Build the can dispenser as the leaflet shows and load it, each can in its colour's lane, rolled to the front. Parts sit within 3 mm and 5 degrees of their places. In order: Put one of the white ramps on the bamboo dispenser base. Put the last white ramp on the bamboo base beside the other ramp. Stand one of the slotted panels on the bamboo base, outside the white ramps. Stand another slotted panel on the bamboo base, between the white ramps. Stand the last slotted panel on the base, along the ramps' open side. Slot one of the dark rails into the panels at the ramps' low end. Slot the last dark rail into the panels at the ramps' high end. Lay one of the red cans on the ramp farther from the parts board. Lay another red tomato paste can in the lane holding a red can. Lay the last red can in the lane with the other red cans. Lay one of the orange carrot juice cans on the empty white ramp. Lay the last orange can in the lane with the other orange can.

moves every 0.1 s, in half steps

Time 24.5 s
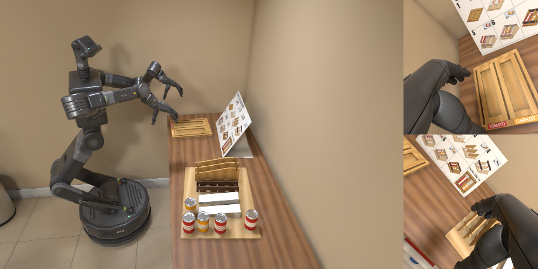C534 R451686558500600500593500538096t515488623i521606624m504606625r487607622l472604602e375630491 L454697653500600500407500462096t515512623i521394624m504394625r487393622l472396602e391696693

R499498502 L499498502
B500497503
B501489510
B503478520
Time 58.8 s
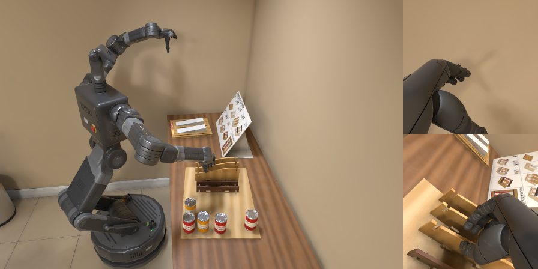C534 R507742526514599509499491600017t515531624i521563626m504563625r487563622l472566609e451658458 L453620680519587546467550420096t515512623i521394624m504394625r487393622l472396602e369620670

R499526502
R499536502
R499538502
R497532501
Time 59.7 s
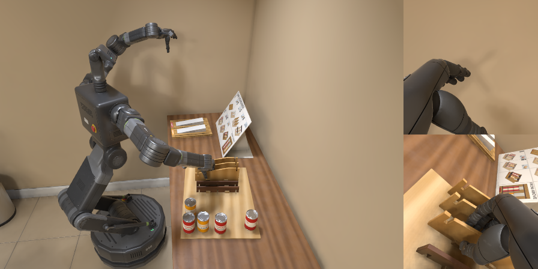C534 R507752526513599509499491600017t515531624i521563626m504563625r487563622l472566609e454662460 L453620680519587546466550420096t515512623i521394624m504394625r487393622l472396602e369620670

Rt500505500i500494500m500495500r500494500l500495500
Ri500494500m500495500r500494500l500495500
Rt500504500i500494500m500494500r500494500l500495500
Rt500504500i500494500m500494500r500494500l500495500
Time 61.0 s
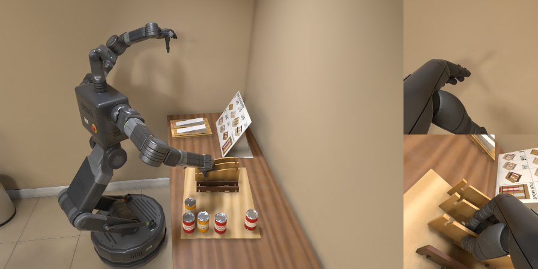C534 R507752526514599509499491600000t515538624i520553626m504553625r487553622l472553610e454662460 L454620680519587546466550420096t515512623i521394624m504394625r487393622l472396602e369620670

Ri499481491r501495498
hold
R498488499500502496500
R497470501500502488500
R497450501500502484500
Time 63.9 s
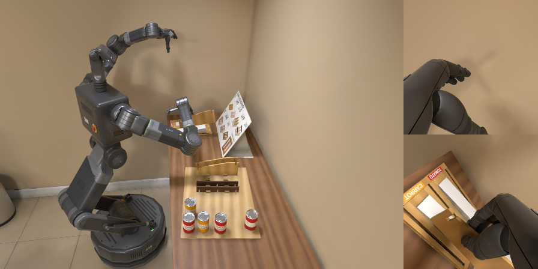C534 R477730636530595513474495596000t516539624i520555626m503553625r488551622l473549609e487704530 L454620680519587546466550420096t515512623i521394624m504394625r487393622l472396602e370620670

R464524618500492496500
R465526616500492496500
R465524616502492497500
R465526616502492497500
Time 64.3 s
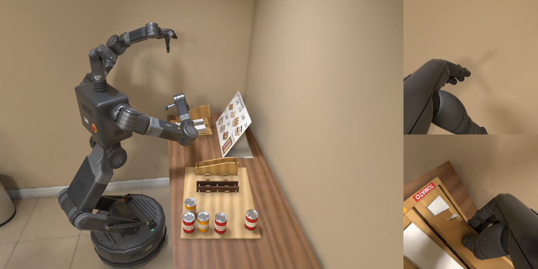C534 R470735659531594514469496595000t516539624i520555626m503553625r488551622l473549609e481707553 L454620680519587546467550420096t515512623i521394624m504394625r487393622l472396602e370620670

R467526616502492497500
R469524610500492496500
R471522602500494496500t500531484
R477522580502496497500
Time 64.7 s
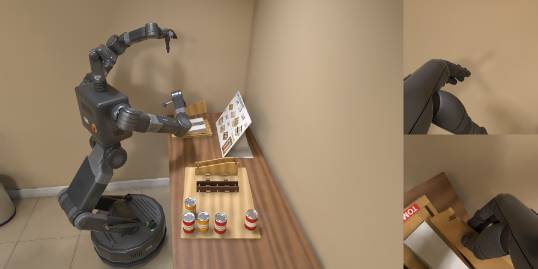C534 R464740680532593515464498593000t515539624i520555626m503553625r488551622l473549609e472706573 L453620680519587546467550420096t515512623i521394624m504394625r487393622l472396602e370620670

R486526546
R496524519503498499500
hold
hold
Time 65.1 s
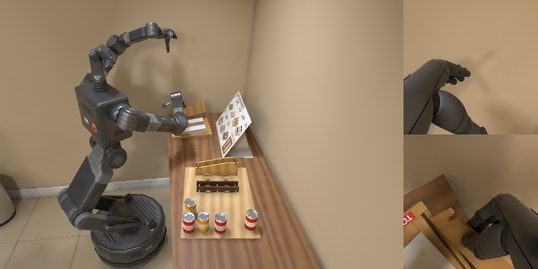C534 R463744684533593516463497593000t515539624i520555626m503553625r488551622l473549609e467706578 L453620680519587546467550420096t515512623i521394624m504394625r487393622l472396602e369620670

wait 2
R499498497
hold
R500498496
R500498496
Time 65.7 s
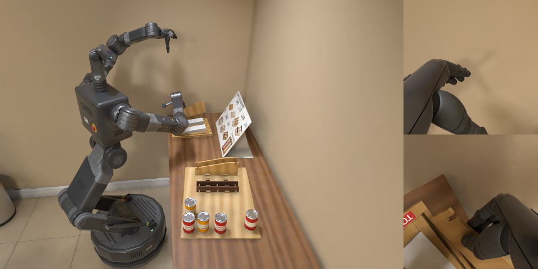C534 R463745684533593516463497593000t515539624i520555626m503553625r488551622l473549609e468706578 L453620680519587546467550420096t515512623i521394624m504394625r487393622l472396602e369620670

Rt499531484i499476488r500499500l500499500
hold
hold
R501502498500500504500
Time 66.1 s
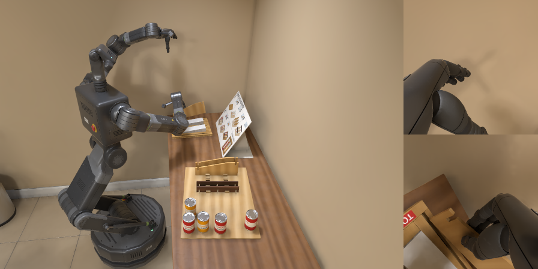C534 R463745684533593516463497593000t515539624i520555626m503553625r487551622l472549609e468706578 L453620680519587546467550420096t515512623i521394624m504394625r487393622l472396602e369620670

R501506498499500509500
R502510501500502512500
R502508501500502512500
R500504500
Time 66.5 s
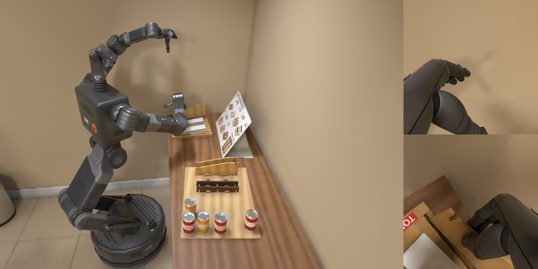C534 R463747684526595515464495593000t515539624i520555626m503553625r487551622l472549609e467707578 L453620680519587546467550420096t515512623i521394624m504394625r487393622l472396602e369620670

hold
hold
hold
hold
R499498497501502498500t498531484l502498499
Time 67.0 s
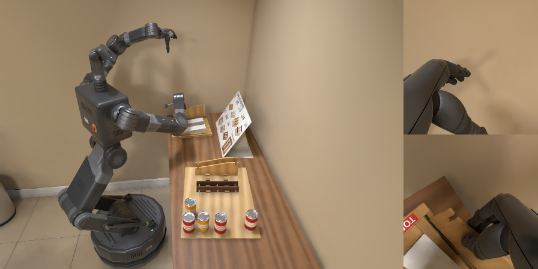C534 R463747684525596515464494593000t515539624i520555626m503553625r487551622l472549609e467707578 L453620680519587546467550420096t515512623i521394624m504394625r487393622l472396602e369620670

R498502499
R497508498
R494508494
R494506491
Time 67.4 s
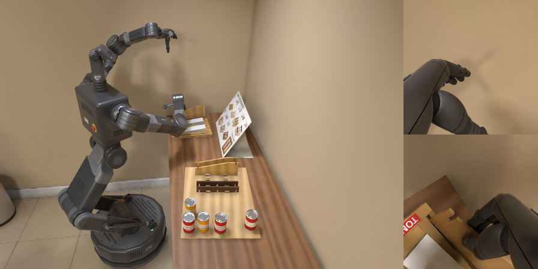C534 R462749684525595515465494594000t515539624i520555626m503553625r487551622l473549609e466708578 L453620680519587546467550420096t515512623i521394624m504394625r487393622l472396602e369620670

R494504494
R497506498499500502500
R497508498500500504500
R497508498498500508500
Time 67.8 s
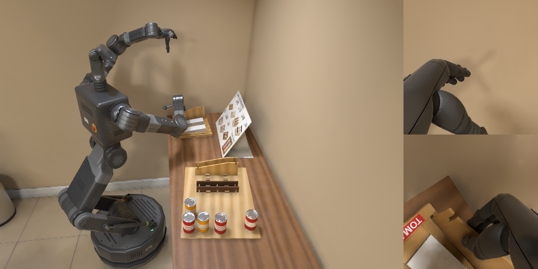C534 R462751684524596515465494594000t515539624i520555626m503553625r487551622l473549609e466709577 L453620680519587546467550420096t515512623i521394624m504394625r487393622l472396602e369620670

R498506499499500509500
R503504499499500509500
R505502499499500509500
R505500499499500509500e502492504
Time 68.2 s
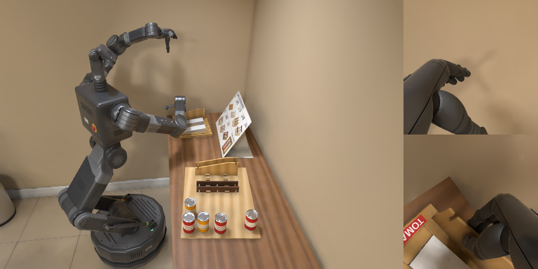C534 R462752684517598514466493594000t515539624i520555626m503553625r487551622l473549609e466709578 L453620680519587546467550420096t515512623i521394624m504394625r487393622l472396602e369620670

hold
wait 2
Rt498523490i499481492m501494497l501499500
Rt499508497i500494498m500498499r500499500l500499500
Rt500499500i500501500m500501500r500501500l500501500
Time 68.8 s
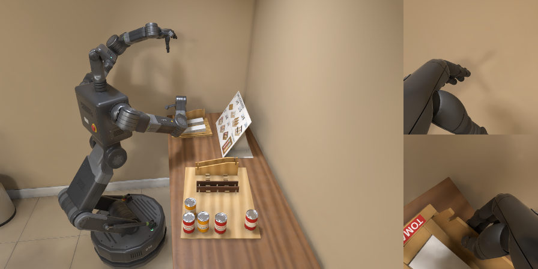C534 R462752684516598514466492594001t515539624i521555626m504553625r487551622l472549609e466708578 L453620680519587546467550420096t515512623i521394624m504394625r487393622l472396602e369620670

Ri499501500m500501500r500502500l499502500
Rt500499500i499502500m500502500r500503500
Rt499499500i500502500m500503500r500503500l500503500
Rt499495500i500508500m500506500r500507500l500506500
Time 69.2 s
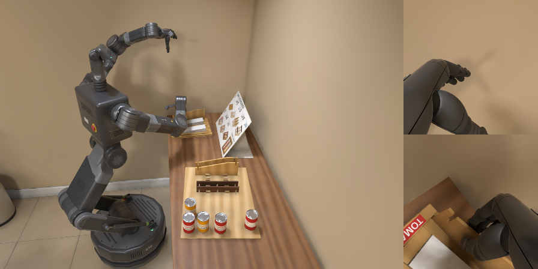C534 R462752684516598514466492594005t515536624i520558627m503556626r487554622l472551609e466708578 L453620680519587546467550420096t515512623i521394624m504394625r487393622l472396602e369620670

Rt500491500i500508499m500509500r501507499l500514500
Rt500494500i500506499r500508499l500511500
Ri501502499r500506500l500507500
Ri501500500l501504500
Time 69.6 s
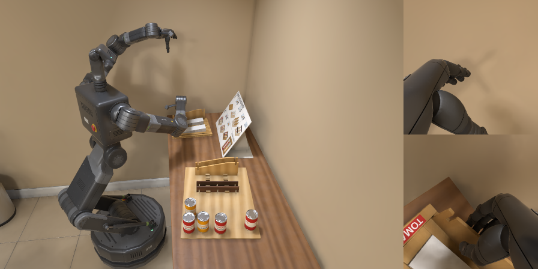C534 R462752684516598514466492594020t515529624i521565626m503564626r488563621l472564609e466708578 L453620680519587546467550420096t515512623i521394624m504394625r487393622l472396602e369620670

hold
R498496499m501500500
R498478499l500501500
R499454497
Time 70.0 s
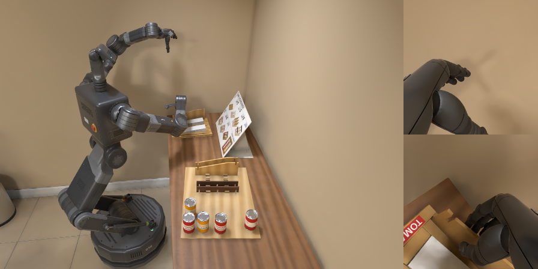C534 R462750684516598514466492594021t515529624i521565626m504564626r488565622l473566609e466708578 L453620680519587546467550420096t515512623i521394624m504394625r487393622l472396602e369620670

R501422494
R504404486i500499500m500499500r500499500l500499500
R510400464500502500500t501505499i500496499m500498499
R517410438499504502500t500502500i500498500m500499500
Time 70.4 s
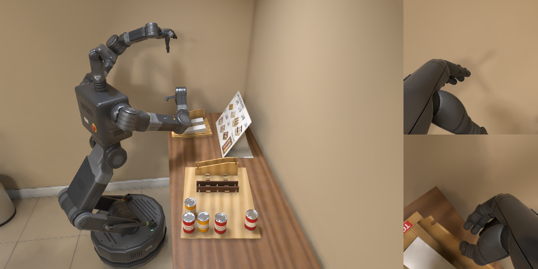C534 R463733680516598514467492594017t515531624i521562625m504563625r488564622l473566609e471702576 L453620681519587546467550420096t515512623i521394624m504394625r487393622l472396602e369620670

R527438409499506502500t500504499i500498499m500499499
R533464391499508502500t500499500i500501500m499500500
R537494380499508502500e549514392
R536506379499508502500t500498501
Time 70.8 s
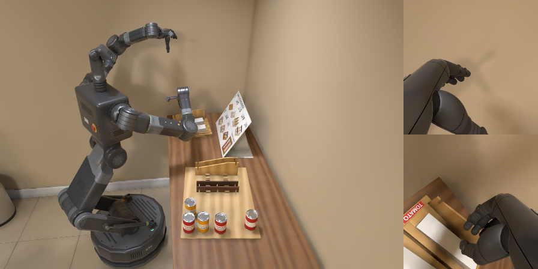C534 R470727659516598513471492595016t515532624i521563625m503563625r488564622l473566609e481703560 L453620680519587546466550420096t515512623i521394624m504394625r487393622l472396602e369620670

R537512377499508502500
R534512378499508502500m501500500
R536512379499508502500
R535512381499506502500
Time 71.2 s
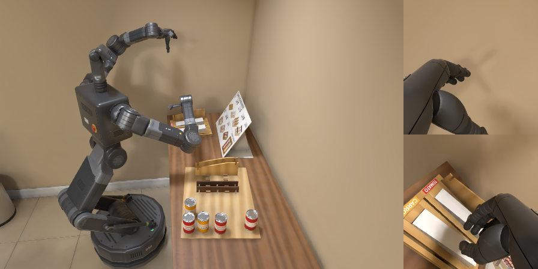C534 R477729636516598513477491597017t515531625i521563625m504563625r488564622l473566609e486705536 L454620680519587546466550420096t515512623i521394624m504394625r487393622l472396602e370620670

R536510379499508502500
R535510381499508502500
R535510381499508502500
R535512381499506502500
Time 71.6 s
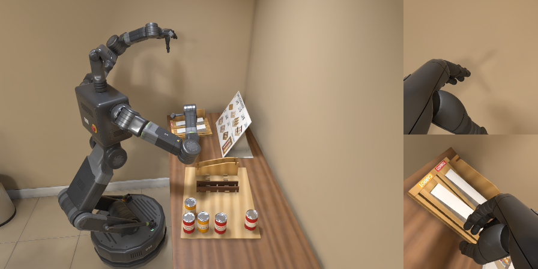C534 R485731613515598512482491598017t515531625i521563625m504563625r488564622l473566609e485702511 L454620680519587546466550420096t515512623i521394624m504394625r487393622l472396602e370620670

R535510381499508502500
R534510382499508502500
R534510382499508502500
R534510382499508502500
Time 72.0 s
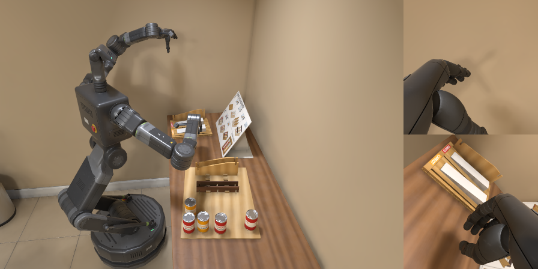C534 R492734589515598511487491599017t515531625i521563625m504563625r488564622l473566609e479690487 L454620680519587546466550420096t515512623i521394624m504394625r487393622l472396602e370620670

R534508382499508502500
R534510382499508502500
R535510381499508502500
R535510381499508502500
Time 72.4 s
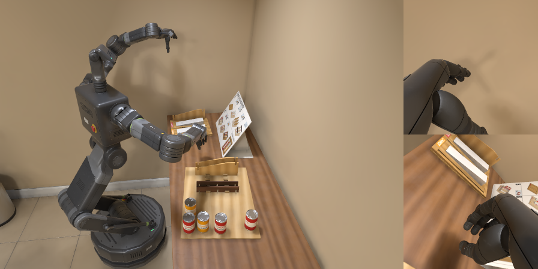C534 R499736566514598510492491599017t515531625i521563625m504563625r488564622l473566609e470666471 L454620680519587546466550420096t515512623i521394624m504394625r487393622l472396602e369620670

R536508382499508502500e453414469
R535508384499508502500e454448472
R532508393499506502500e455470470
R526510406499506502500e466482479
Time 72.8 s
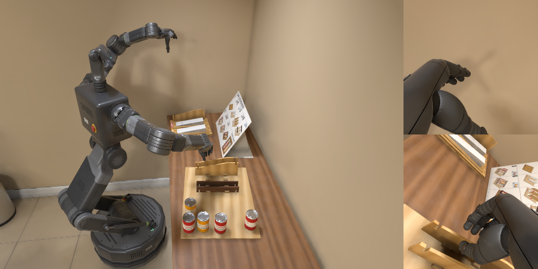C534 R506738544514599509498491600017t515531625i521563625m504563625r488564622l473566609e461653465 L454620680519587546466550420096t515512623i521394624m504394625r487393622l472396602e369620670

R517516438
R508522467500502500500
R501516491
hold
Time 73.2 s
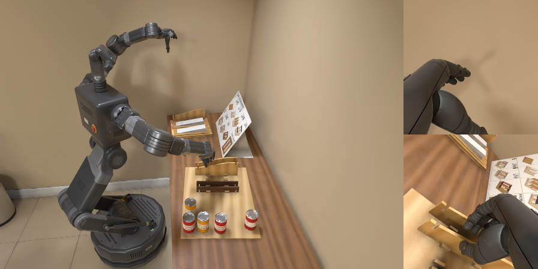C534 R508742537514599509499491600017t515531625i521563625m504563625r488564622l473566609e459653464 L454620680519587546466550420096t515512623i521394624m504394625r487393622l472396602e369620670

R499500502
hold
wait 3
R497496505
hold
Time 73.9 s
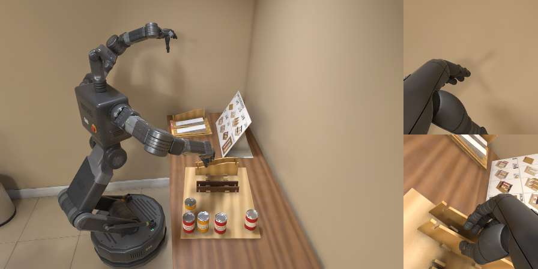C534 R508742538514599509499491600017t515531625i521563625m504563625r488564622l473566609e459653464 L454620680519587546467550420096t515512623i521394624m504394625r487393622l472396602e369620670

hold
R499498502
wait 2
R498512503
R496526502
R496538502
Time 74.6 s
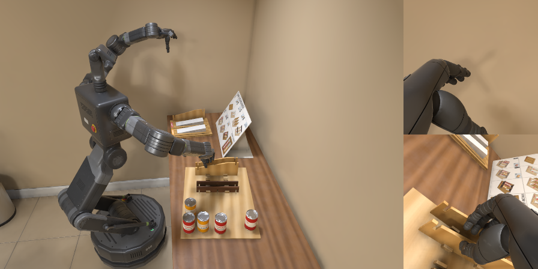C534 R507744538514599509499491600017t515531625i521563625m504563625r488564622l473566609e460655464 L453620680519587546467550420096t515512623i521394624m504394625r487393622l472396602e369620670

R499538502
R499534502
R500526500
R499514502
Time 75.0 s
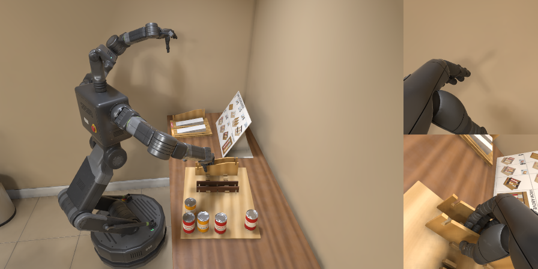C534 R508751538514599509499491600017t515531625i521563625m504563625r488564622l473566609e462658465 L454620680519587546466550420096t515512623i521394624m504394625r487393622l472396602e369620670

hold
R497498501
Rt500503500i500498500m500498500r500497500l500497500
Rt500506500i500496500m500495500r500495500l500495500
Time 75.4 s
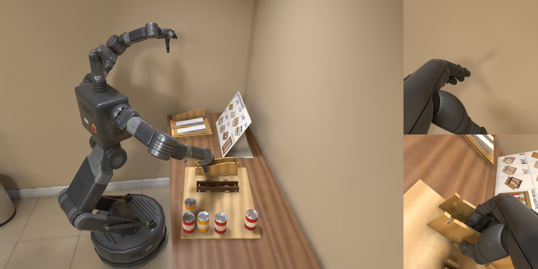C534 R507752538514599509499491600017t515531625i521563625m504563625r488563622l472565609e462659465 L453620680519587546466550420096t515512623i521394624m504394625r487393622l472396602e369620670

Ri500496500r500495500l500495500
Rt500505500i500495500m500495500r500495500l500495500
Rt500505500i500495500m500495500r500495500l500495500
Rt500505500i500495500m500495500r500495500l500494500
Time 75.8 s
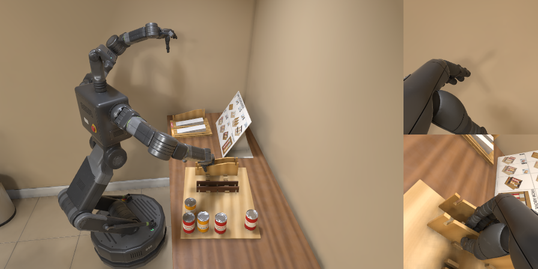C534 R507752538514599509499491600005t515537625i521557625m504557625r488557622l472558609e462659465 L454620680519587546467550420096t515512623i521394624m504394625r487393622l472396602e369620670

Rt500501500i500495500m499500500l500495500
Rt500509497i499497499m500498499r500498499l500496500
Rt502523491i499492496m500495497r500497499
Rt504535483i499486493m501492496r501496498l501498499
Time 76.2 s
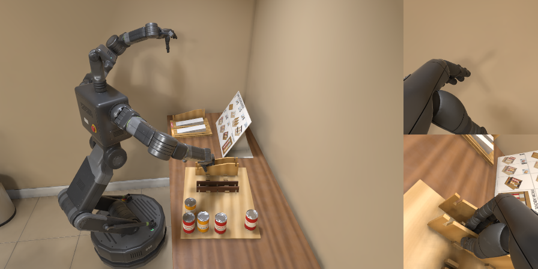C534 R507752538514599509499491600001t515538625i521554625m504555625r487555622l472554610e462659465 L454620680519587546466550420096t515512623i521394624m504394625r487393622l472396602e369620670

Rt505537481i499483492m501491496r501495498l501497499
hold
Rl501497499
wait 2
R496480502501502494500
R496462502501502487500
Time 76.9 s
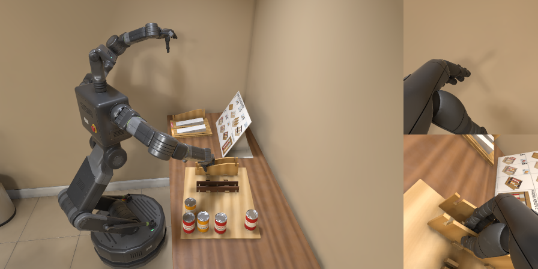C534 R507751538515598509499491600000t516539625i523554625m505554625r488554622l472554610e462658465 L454620680519587546466550420096t515512623i521394624m504394625r487393622l472396602e369620670

R496442502500502484500
R496432502499500486500
R498416503
R498402508500498496500
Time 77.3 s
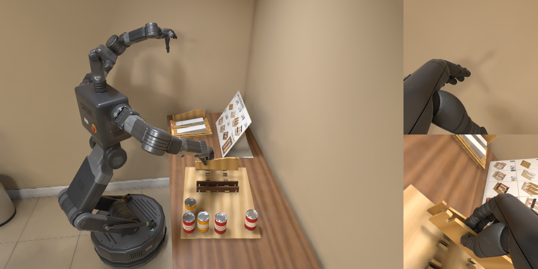C534 R507739538524597509498492600000t517540625i523555625m505554625r488553621l473552609e456650463 L453620680519587546467550420096t515512623i521394624m504394625r487393622l472396602e369620670

R491398527501488498500
R483410551501478498500e497476505
R475436576499468497500i497481491m499491495l501500500
R471462590499462497500
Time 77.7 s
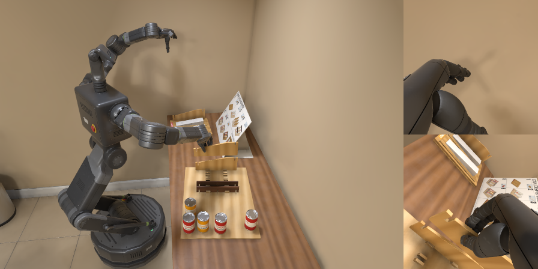C534 R504722546524596512485492599000t516540624i521556625m505554625r488553621l473551609e455645463 L453620680519587546467550420096t515512623i521394624m504394625r487393622l472396602e369620670

R468478600501458498500
R468482600502458497500t502531483i503479490r500498499l499500500
R464484607500460496500t501530484i504477490m502492496
R460488612500464496500
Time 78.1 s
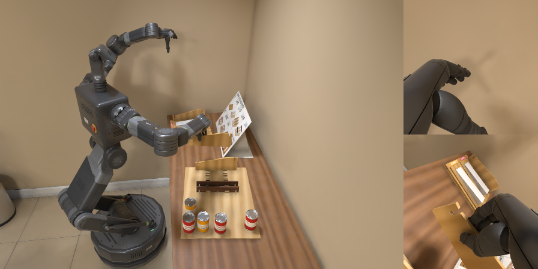C534 R498718566521596518458492591000t520542624i522558626m503554625r488551620l473552609e467659469 L454620680519587546466550420096t515512623i521394624m504394625r487393622l472396602e369620670

R461494619500470496500t497530484r500497499
R463498620502478497500
R461506619500488496500t496529484r500499500l500499500
R459514618500494496500
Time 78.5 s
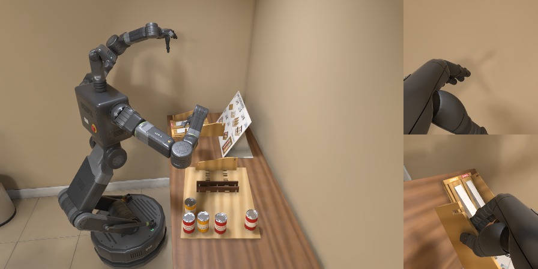C534 R491718589520596522445493583000t519543624i519558626m505554625r488549620l473551609e480687486 L454620680519587546466550420096t515512623i521394624m504394625r487393622l472396602e369620670

R457520617501502494500
R458524615503508495500t495529484i501476489r501498499
R458526612503512495500
R458528612500512496500
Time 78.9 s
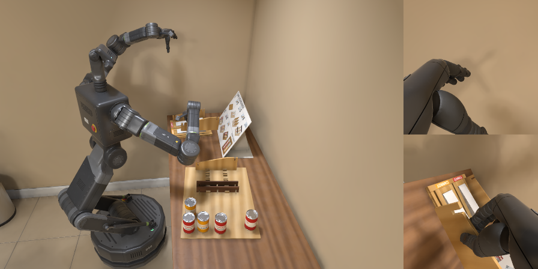C534 R483723611524595521448494585000t519543624i519558626m505554625r488549620l473551609e485701509 L454620680519587546466550420096t515512623i521394624m504394625r487393622l472396602e369620670

R458528612500512496500
R459528613500512496500t494529485r500499499
R458530615503512495500
R459528613503512495500
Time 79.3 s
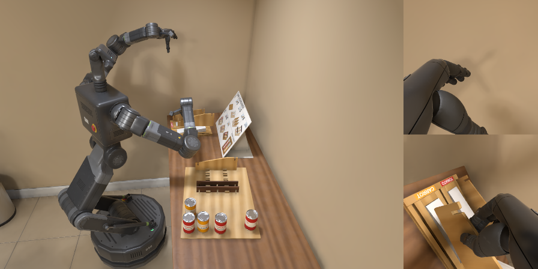C534 R476729633528594519455496589000t519542624i519558626m505554625r488549620l473551609e484708531 L454620680519587546466550420096t515512623i521394624m504394625r487393622l472396602e370620670

R458530612500512496500t493529484
R460530609500510496500
R465540596500510496500
R473550575502508497500
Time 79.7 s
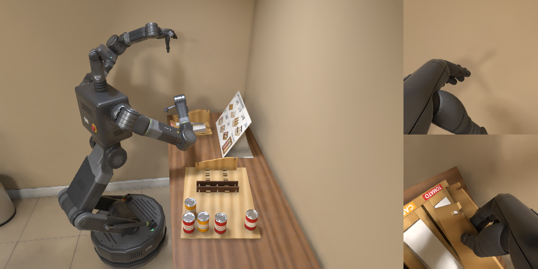C534 R469735655531594517461497592000t518542624i519558626m505554625r488550620l473551609e478712552 L454620680519587546467550420096t515512623i521394624m504394625r487393622l472396602e370620670

R483552543t492529485
R492546516
R500528500
R500512496
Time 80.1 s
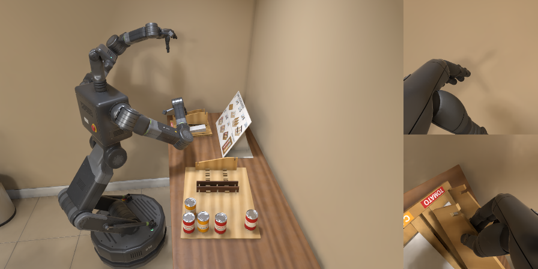C534 R467744661532593516463497593000t517541624i519557626m505554625r488550620l473551609e474716556 L453620680519587546466550420096t515512623i521394624m504394625r487393622l472396602e370620670

R499500497501500498500
Rt492530483
hold
R499500497499498497500
